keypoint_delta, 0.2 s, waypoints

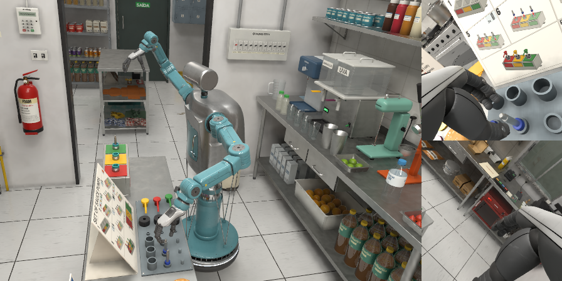R -430 553 2129, 0 100 0, -94 0 -34, 96, tips 15 -12 123, 21 106 124, 4 106 125. L -107 946 1093, 0 100 1, 72 0 69, 34, tips 15 -22 125, 24 -71 125, 6 -71 125. Base. Camera 1039, 3 42 91, 100 -8 0

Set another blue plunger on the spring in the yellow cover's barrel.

R500500500 L500500500504500503497500496t500501500i500500500m500500500 B500500500
